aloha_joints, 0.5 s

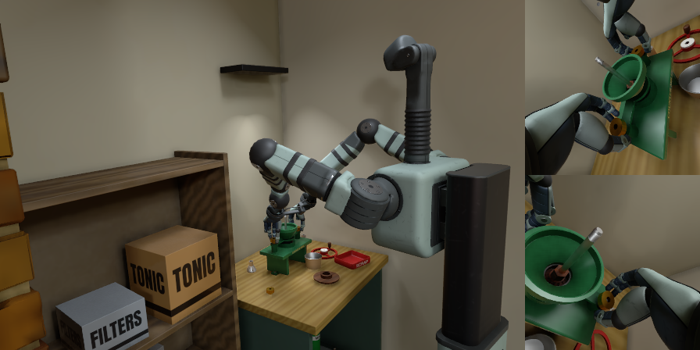R joints 122 -1 28 89 28 4 1, 604 -79 139, 0 0 -100, 100 -1 0, 34, tips 13 15 104, 20 62 106, 5 61 106, -8 34 55. L joints 117 19 45 98 32 11 -35, 567 77 142, 0 2 -100, -93 37 0, 33, tips 13 -16 104, 20 -62 106, 5 -62 105, -8 -34 55. Torso joints 760. Base. Camera -462 957 639, 76 -62 -18, -64 -77 -5
[2.040, 0.335, 0.789, 1.718, 0.553, 0.192, -0.603, 0.41, 0.013, -0.016, 0.104, 0.020, -0.062, 0.106, 0.005, -0.062, 0.105, -0.008, -0.034, 0.055, 2.131, -0.019, 0.483, 1.552, 0.490, 0.070, 0.022, 0.42, 0.013, 0.015, 0.104, 0.020, 0.062, 0.106, 0.005, 0.061, 0.106, -0.008, 0.034, 0.055, 0.760, 0.000, 0.000, 0.000]

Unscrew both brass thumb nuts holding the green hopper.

[2.041, 0.336, 0.789, 1.720, 0.553, 0.193, -0.602, 0.22, 0.013, -0.020, 0.104, 0.020, -0.050, 0.106, 0.005, -0.055, 0.105, -0.008, -0.034, 0.055, 2.133, -0.019, 0.484, 1.554, 0.491, 0.070, 0.023, 0.27, 0.013, 0.023, 0.104, 0.020, 0.056, 0.105, 0.005, 0.058, 0.106, -0.009, 0.033, 0.055, 0.760, 0.000, 0.000, 0.000]
